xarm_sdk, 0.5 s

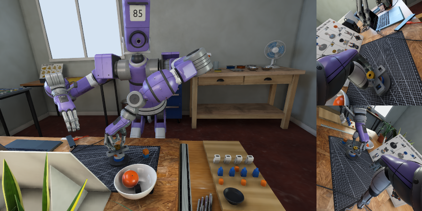R 416 -258 170, 0 -1 -100, 70 71 -1, 96, tips 15 -12 123, 21 106 124, 4 106 125, -13 107 122. L 468 -39 91, -1 1 -100, -48 88 1, 20, tips 15 -27 124, 24 -62 125, 7 -63 125, -10 -42 56. Base. Camera 1080 223 479, -94 -11 -32, -11 99 -4
right.set_servo_cartesian([416.5, -258.1, 170.3, -179.7, 0.2, 135.4])
right.set_gripper_position(850)
right.move_thumb(15.1, -12.1, 123.0)
right.move_index(21.1, 105.7, 124.2)
right.move_middle(4.0, 106.4, 125.3)
right.move_ring(-12.5, 106.8, 121.6)
left.set_servo_cartesian([467.6, -39.1, 91.3, 179.5, 0.0, -151.5])
left.set_gripper_position(179)
left.move_thumb(15.0, -27.3, 123.9)
left.move_index(24.2, -62.2, 125.4)
left.move_middle(6.6, -62.8, 124.9)
left.move_ring(-9.9, -42.3, 56.2)
base.move(0.0, 0.0, 0.0)

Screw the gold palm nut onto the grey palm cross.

right.set_servo_cartesian([416.4, -258.2, 170.9, -179.7, 0.2, 135.4])
right.move_thumb(14.9, -12.0, 123.1)
right.move_index(21.1, 105.6, 124.3)
right.move_middle(3.9, 106.3, 125.3)
right.move_ring(-12.6, 106.7, 121.6)
left.set_servo_cartesian([468.8, -38.7, 91.4, 179.8, 0.0, -183.0])
left.set_gripper_position(48)
left.move_thumb(16.1, -37.3, 121.4)
left.move_index(22.9, -55.0, 123.2)
left.move_middle(6.2, -57.8, 123.1)
left.move_ring(-9.8, -41.5, 56.7)
base.move(-0.1, 0.0, 0.0)
